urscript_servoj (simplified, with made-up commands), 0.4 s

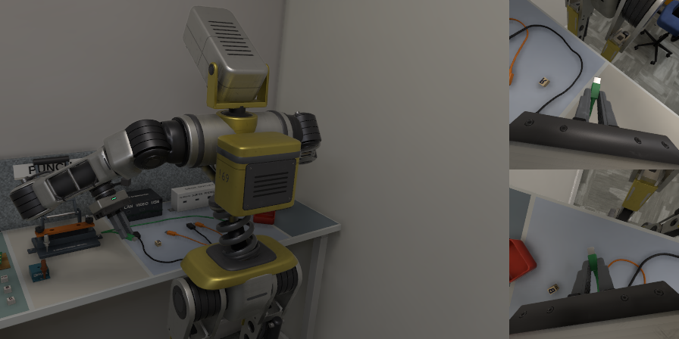R joints 57 41 -87 114 -109 96 39, 293 -171 59, -25 -17 -95, -56 83 0, 13. L joints 39 50 -57 101 95 -97 -106, 300 196 87, -52 -30 -80, -50 86 0, 13. Torso joints 477. Base. Camera -860 549 707, 78 -54 -32, -54 -84 8
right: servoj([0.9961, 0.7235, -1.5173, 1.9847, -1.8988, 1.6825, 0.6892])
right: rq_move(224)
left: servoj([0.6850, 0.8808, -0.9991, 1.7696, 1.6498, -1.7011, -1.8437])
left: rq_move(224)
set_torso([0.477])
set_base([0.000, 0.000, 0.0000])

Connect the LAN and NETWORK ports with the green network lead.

right: servoj([1.0945, 0.7546, -1.5909, 1.9916, -2.0231, 1.6039, 0.0496])
right: rq_move(254)
left: servoj([0.5742, 0.9740, -0.8617, 1.8313, 1.6907, -1.3851, -1.4022])
left: rq_move(254)
set_base([0.000, 0.000, 0.0001])
